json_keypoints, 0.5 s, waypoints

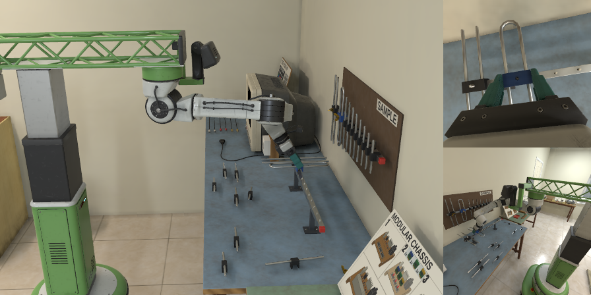R 854 265 151, 55 1 -83, 3 -100 0, 55. Base. Camera 540 -1680 978, -1 93 -36, 100 0 -2
{"arm": {"points": [787.4, 263.8, 251.4, 852.5, 302.8, 151.2, 854.6, 227.8, 151.4]}, "base": [0.0, 0.0, 0.000]}

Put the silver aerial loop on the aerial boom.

{"arm": {"points": [787.4, 263.7, 238.0, 852.7, 297.8, 137.7, 854.5, 232.7, 138.0]}}
